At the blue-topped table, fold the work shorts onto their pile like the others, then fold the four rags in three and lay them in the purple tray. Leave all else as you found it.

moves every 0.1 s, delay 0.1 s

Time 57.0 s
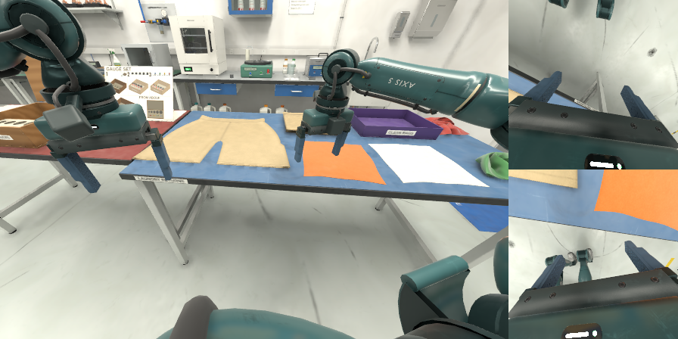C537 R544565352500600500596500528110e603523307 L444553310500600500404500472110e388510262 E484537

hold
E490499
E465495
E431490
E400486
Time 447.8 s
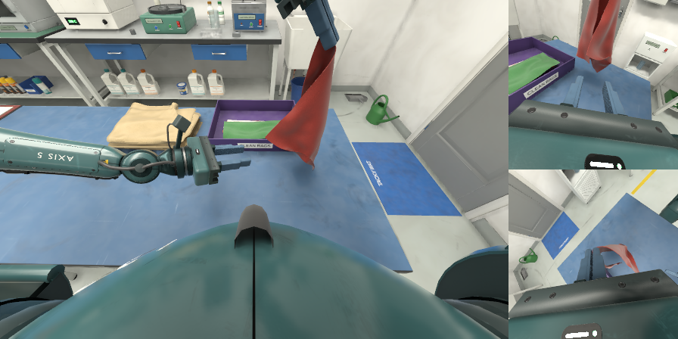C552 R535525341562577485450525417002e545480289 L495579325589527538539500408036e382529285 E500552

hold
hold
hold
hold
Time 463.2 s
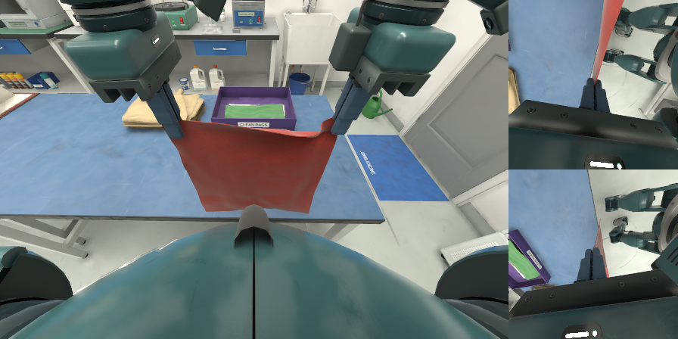C552 R532542304495600500500500400002e603484272 L470544303504600500500500400002e396497285 E500552

hold
hold
hold
hold
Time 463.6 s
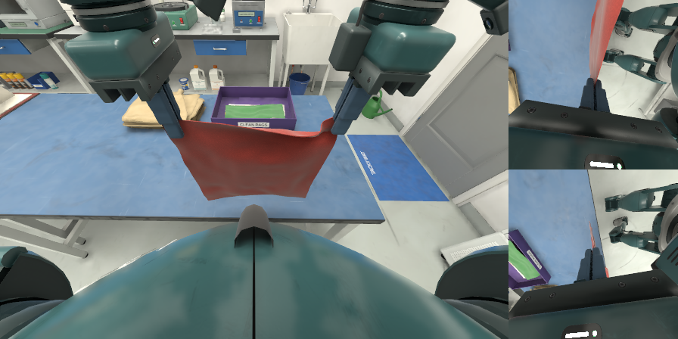C552 R532542304495600500500500400002e603484272 L470544303504600500500500400002e396497285 E500552

hold
hold
hold
hold
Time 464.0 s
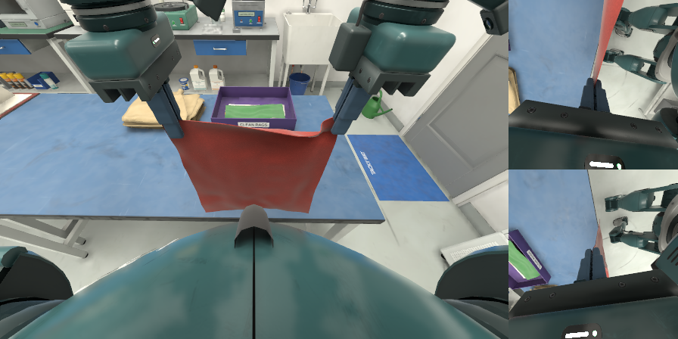C552 R532542304495600500500500400002e603484272 L470544303504600500500500400002e396497285 E500552

hold
hold
hold
hold
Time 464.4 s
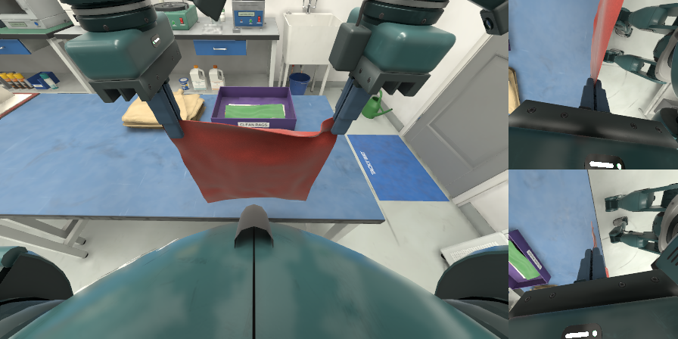C552 R532542304495600500500500400002e603484272 L470544303504600500500500400002e396497285 E500552

hold
hold
hold
hold
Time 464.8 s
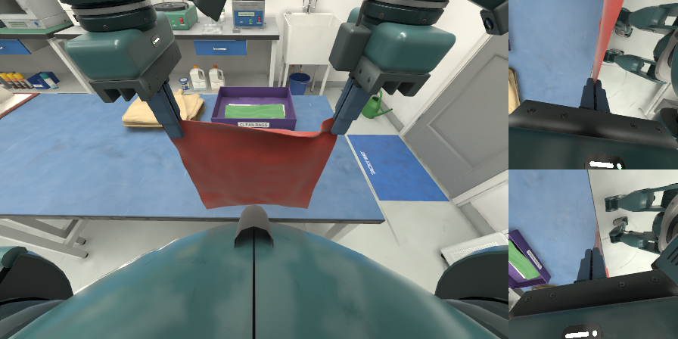C552 R532542304495600500500500400002e603484272 L470544303504600500500500400002e396497285 E500552

hold
hold
hold
hold
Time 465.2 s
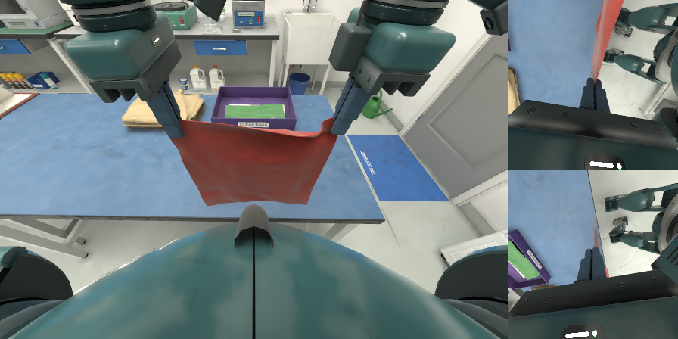C552 R532542304495600500500500400002e603484272 L470544303504600500500500400002e396497285 E500552

hold
hold
hold
hold
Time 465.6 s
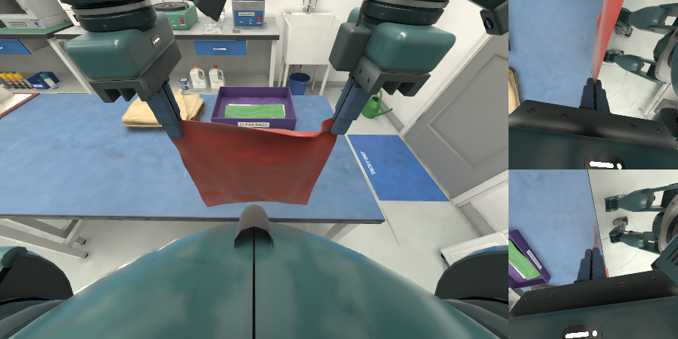C552 R532542304495600500500500400002e603484272 L470544303504600500500500400002e396497285 E500552

hold
hold
R500501493496500505500 L500501493496500500500
R500502486493501509500 L499503486493500500500
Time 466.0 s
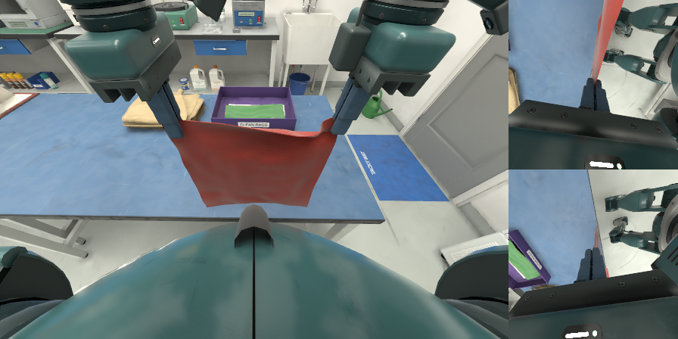C552 R532542303495600499500499400002e603484272 L470544303505600500500500400002e396497285 E500552

R501503483491501511500 L500503483491500500500
R501503482491501512500 L499503482490500500500
R500503483491501512500 L499503482490500500500
R500502484491501511500 L499503484492500500500
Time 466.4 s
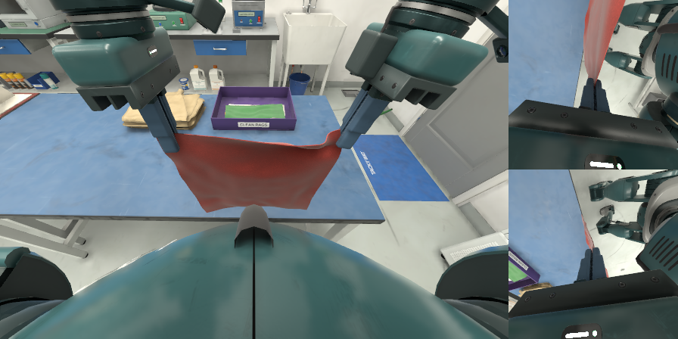C552 R533543297480597489500488401002e611491271 L470545297505599488500488401002e396499285 E500552

R500501490494500506500 L500502490495500500500
hold
hold
R500500500500500500500
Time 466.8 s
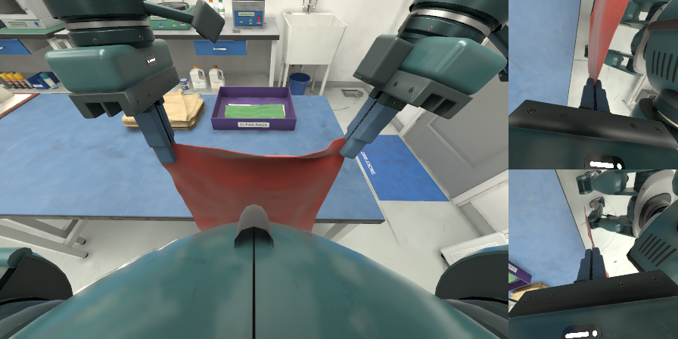C552 R533544293471594481501480402002e615496269 L470546292505598480500480402002e395500286 E500552

hold
hold
L499500500
L499500501
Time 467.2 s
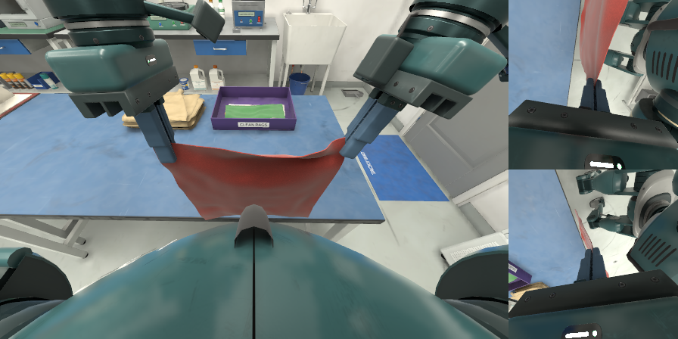C552 R533544293471594481501480402002e615496269 L470546292505598480500480402002e395500286 E500552

hold
hold
hold
hold
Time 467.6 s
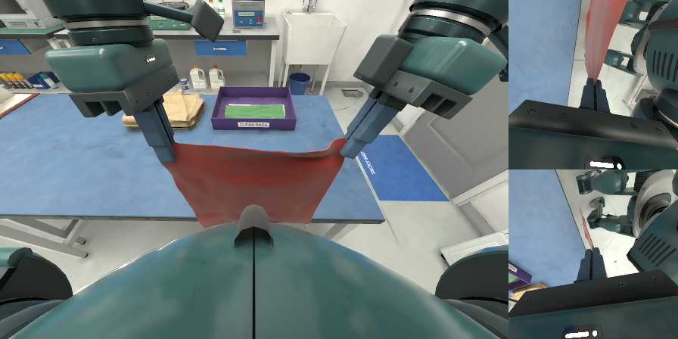C552 R533544293471594481501480402002e615496269 L470546293505598480500480402002e395500286 E500552

hold
hold
hold
hold
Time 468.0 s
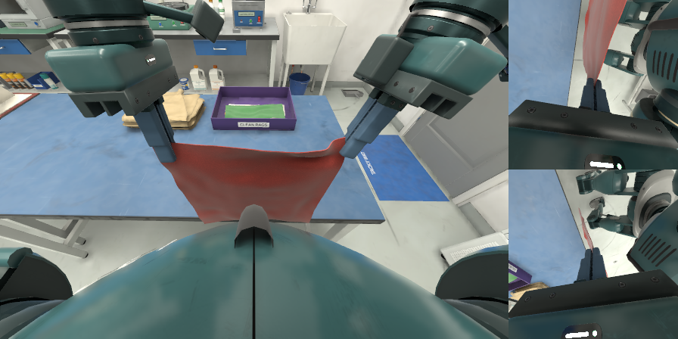C552 R533544293471594481501480402002e615496269 L470546293505598480500480402002e395500286 E500552

hold
hold
hold
hold
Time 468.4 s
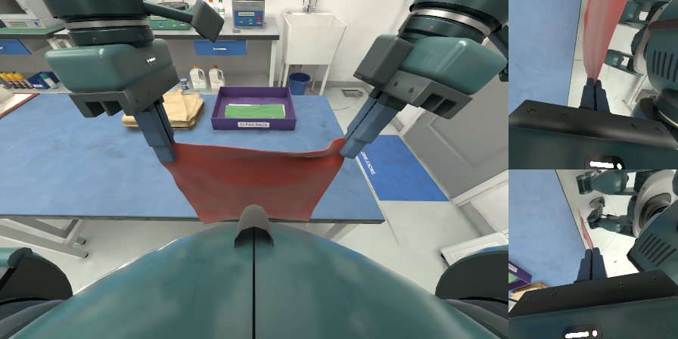C552 R533544293471594481501480402002e615496269 L470546293505598480500480402002e395500286 E500552

hold
hold
hold
hold
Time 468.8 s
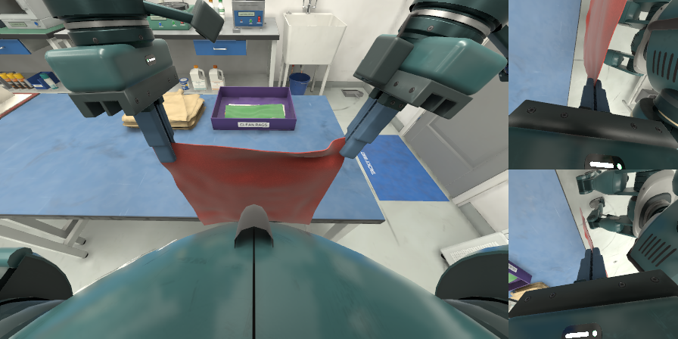C552 R533544293471594481501480402002e615496269 L470546293505598480500480402002e395500286 E500552

hold
hold
hold
R500502500 L500502500
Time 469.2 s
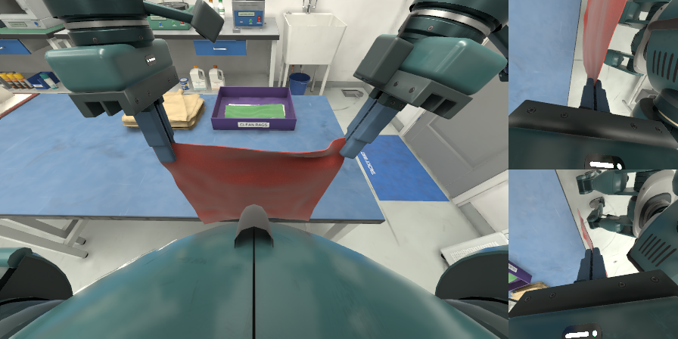C552 R533544293471594481501480402002e615496269 L470546293505598480500480402002e395500286 E500552

R501514499499500500500 L500514499498500500500
R501528499497500500500e502506505 L499527499497500500500e497510504
R501535499496500500500e501508507 L499534500497500500500e497512505
R501535499497500500500e501509509 L499534500497500500500e497514507
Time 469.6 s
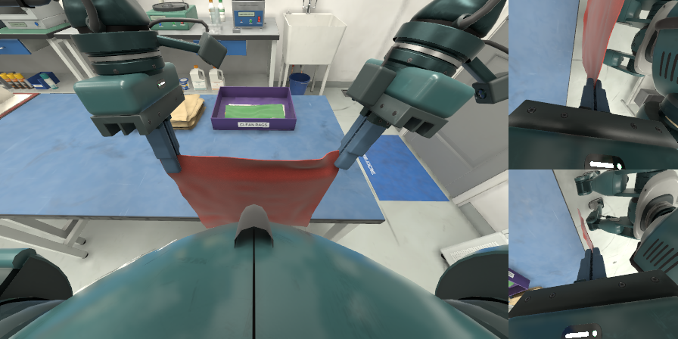C552 R533551293470593478501477403002e616497270 L470553292505597478500478403002e394502287 E500552

R501534499497500500500e501510510 L499534499497500499500e498515508
R501534499497500500500e500510511 L499534499497500500500
R501536499496500500500e498511512 L499535500496500500500
R501537500496500500500e496513515 L500536501495500500500
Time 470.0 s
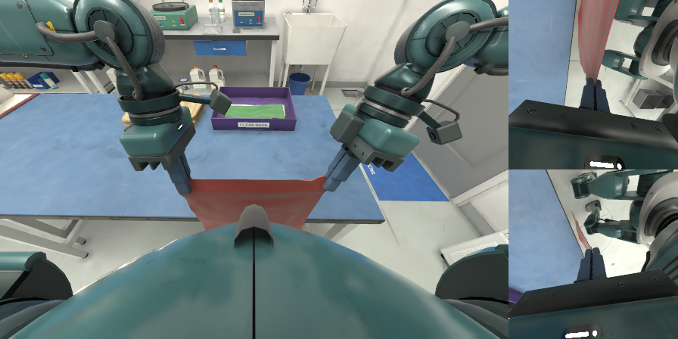C552 R533566292470592474501473404002e616502275 L470568292505596473500473404002e394508290 E500552

R501538501495500500500e499521518 L500537501495500500500
R501537502495500500500e498525519 L500537502495500500500
R501535508e495519517 L500536508
R501533514e492514516 L500533515499500500500
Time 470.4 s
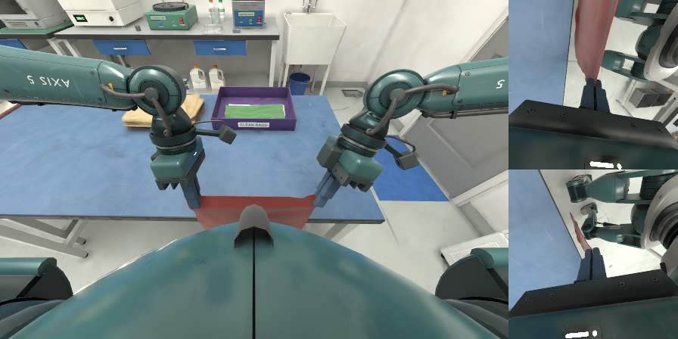C552 R533582293470589467501465406002e615510282 L469584293505594466500466406002e395516295 E500552

R501532518500500499500e494520517 L500532518
R501531519e495523516 L500530520
R501525523499500500500 L500524523499500500500
R500517526498500500500 L500516526498500500500
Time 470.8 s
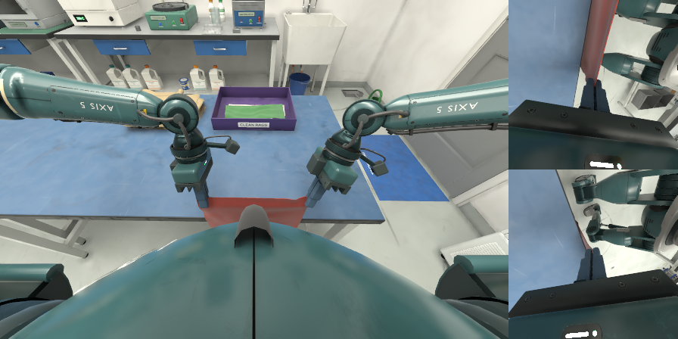C552 R533596300470589466501465406002e613518289 L470598300505594465500465406002e398523299 E500552

R500513528498500499500 L500512528497500500500
R500512528498500499500 L500512528497500500500
R500512527497500500500 L500512527497500500500
R501512527497500500500 L500512527497500500500
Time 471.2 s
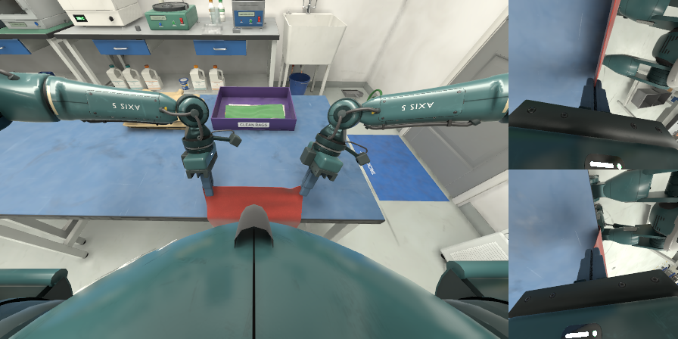C552 R533601311471588463500462408002e608523295 L469603311505592461500461408002e402528303 E500552

R501510529497500500500 L500510529497500500500
R500508531497500500500 L500508531497500500500
R500508531497500500500e480509515 L500507531497500500500
R500508531497500499500e478509515 L500507531497500500500
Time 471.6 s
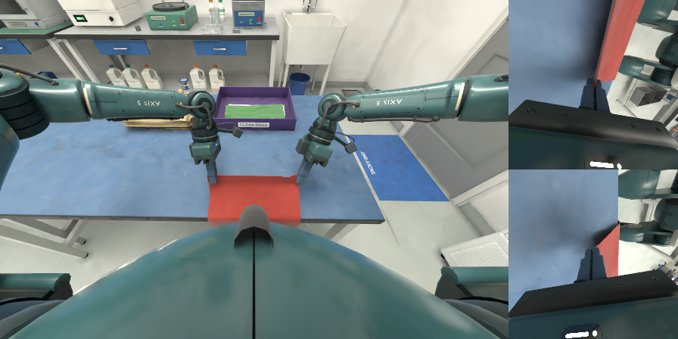C552 R533605325470586458501456410002e601528301 L469607325505590456500456410002e408533307 E500552

R500507531497500499500e477510514 L500507531497500500500
R500506529497500500500 L500506529497500500500
R500504518 L500504518
hold
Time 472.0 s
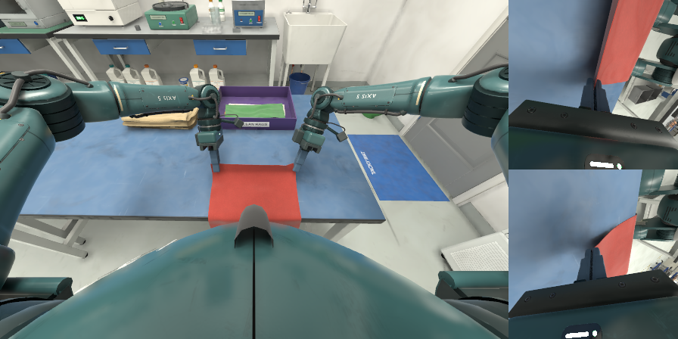C552 R533607337470584454501452412002e592532307 L469609337506587452500452412002e417537310 E500552

R500500500 L500500500
hold
hold
hold
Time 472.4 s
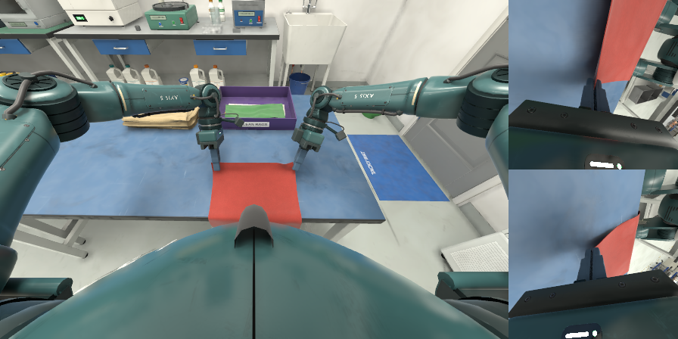C552 R533608338470584454501452412002e591533308 L469610338506588452500452412002e418538311 E500552

hold
hold
hold
hold
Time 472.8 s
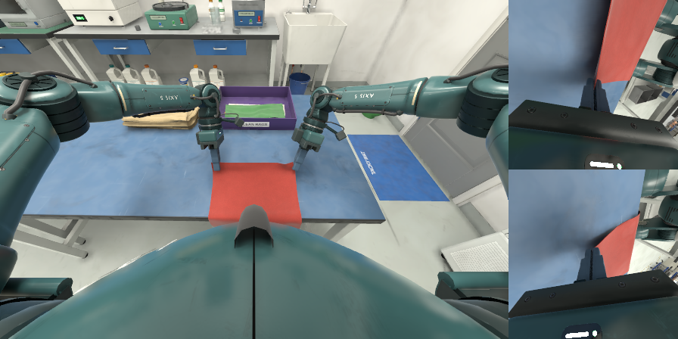C552 R533608338470584454501452412002e591533308 L469610338506588452500452412002e418538311 E500552

B502500500
B512500500
B527500500
B543500500
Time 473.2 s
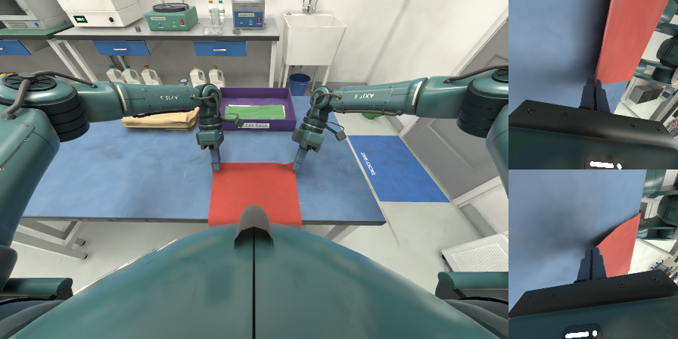C551 R533607338470584455501453412002e591533309 L469609338505588453500452412002e418538312 E500552

B552500500
B553500500
B546500501
B534500501
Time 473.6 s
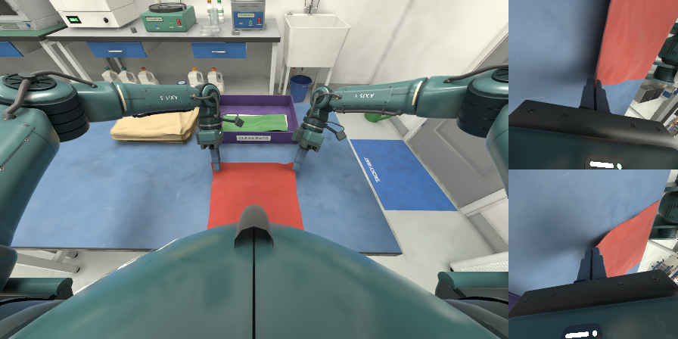C552 R533608337470584454501452412002e591533305 L469610337506588452500452412002e418538308 E500552

B517500500
hold
L500499498
hold
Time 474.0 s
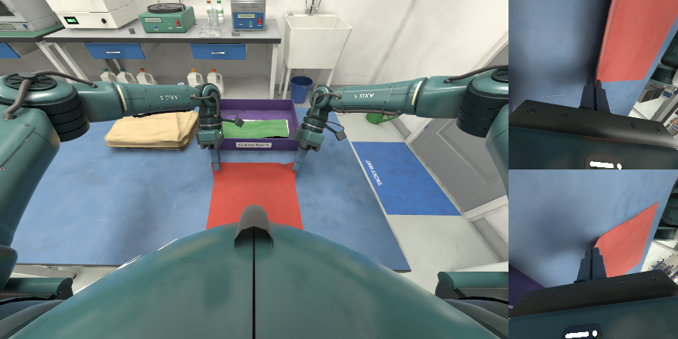C552 R533608338470584454501452412002e591533308 L469610338505588452500452412002e418538311 E500552

hold
hold
hold
hold
R500505501502500499500 L500505501502500500500
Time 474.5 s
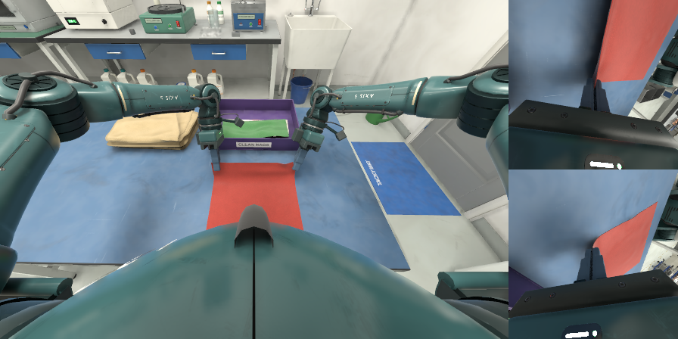C552 R533608338470584454501452412002e591533308 L469610338506588452500452412002e418538311 E500552

R501510503504499499500 L500509502504500500500
R501512503505499499500 L500512503505500500500
R501511503505499499500 L500511503505500500500
R501506502504500499500
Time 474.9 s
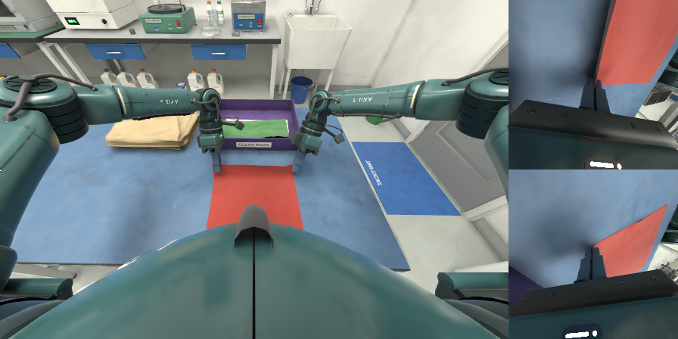C552 R533612339472587459501457410002e591533308 L469614338505590457500457410002e418539311 E500552

R500502501 L500502501
hold
L500500500
hold
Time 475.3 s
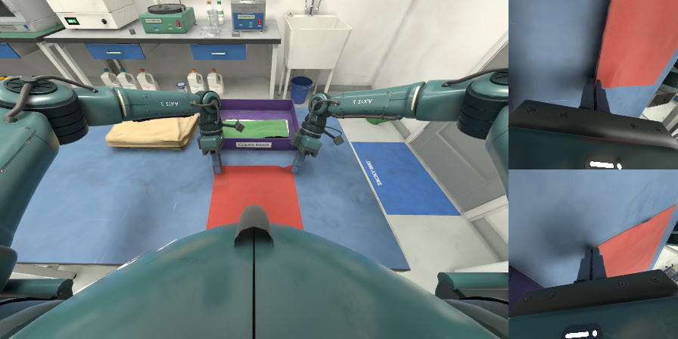C552 R533613339472588461501460408002e591533308 L469615339506591459500459409002e417539311 E500552

hold
hold
L499499499
hold
hold
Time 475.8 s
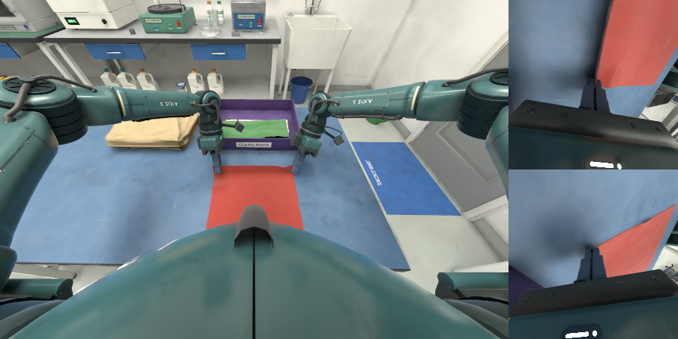C552 R533613339472588461501460409002e591533308 L469614338506591459500459409002e417539311 E500552

hold
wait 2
R501500500500500499510 L500500500501500500510
R501500501500499499509 L500500500501500500509
R500499501501499498500 L500499501501500500500
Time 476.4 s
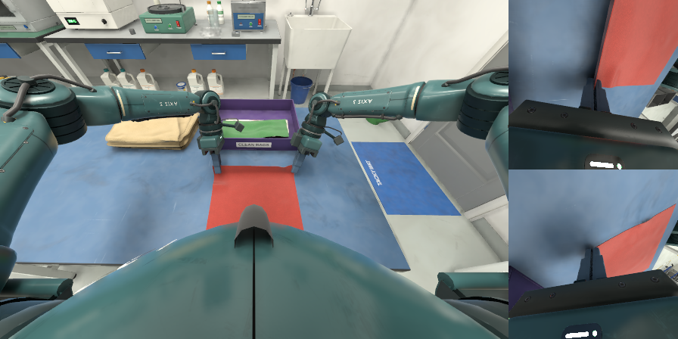C552 R533613339472588461500460409002e591533308 L469614338506591459500459409004e417539310 E500552

R499499501501499498505 L500499501501500500505
L500499501
R500500501501500499500 L500500502502500500504
R501499505504500499500 L501499505504500500500
